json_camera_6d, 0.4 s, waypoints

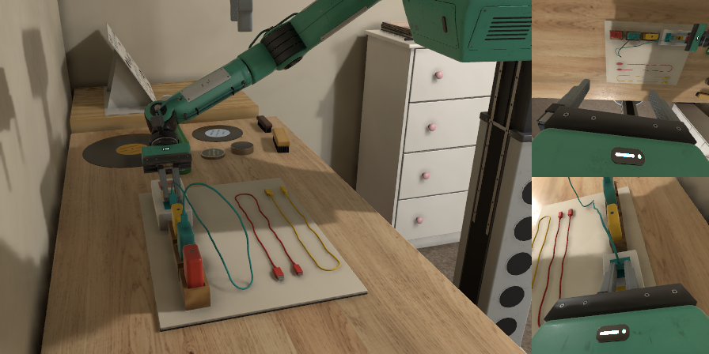R -213 39 1198, 21 87 -45, -96 10 -25, 15. L -39 -245 812, 0 92 40, -14 -40 91, 110. Base. Camera 591, 0 -92 -40
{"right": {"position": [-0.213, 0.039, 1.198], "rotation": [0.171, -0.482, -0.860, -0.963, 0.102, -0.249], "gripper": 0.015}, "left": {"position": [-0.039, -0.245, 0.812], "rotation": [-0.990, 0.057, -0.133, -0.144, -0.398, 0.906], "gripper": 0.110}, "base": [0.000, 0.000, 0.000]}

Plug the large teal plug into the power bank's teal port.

{"right": {"position": [-0.212, 0.048, 1.201], "rotation": [0.172, -0.463, -0.870, -0.964, 0.102, -0.245], "gripper": 0.000}, "left": {"position": [-0.040, -0.244, 0.812], "rotation": [-0.990, 0.059, -0.132, -0.145, -0.397, 0.906], "gripper": 0.110}, "base": [0.000, 0.000, 0.000]}
